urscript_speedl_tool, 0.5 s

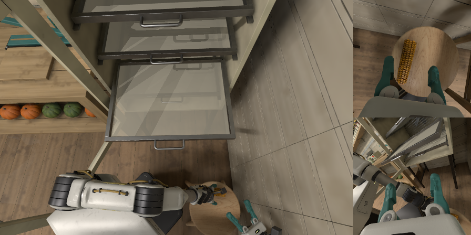R 195 712 -76, -50 14 86, 85 29 44, 72. L 160 1018 -38, 50 87 -3, -7 1 -100, 72. Camera 1583, -4 93 37, 100 4 0

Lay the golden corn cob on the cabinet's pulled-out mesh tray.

speedl(in_tool([0.000, 0.000, 0.000, 0.00, 0.00, 0.00]), a=5) # right
rq_move(0) # right
speedl(in_tool([-0.027, -0.010, 0.052, 0.00, -0.01, -0.01]), a=5) # left
rq_move(0) # left
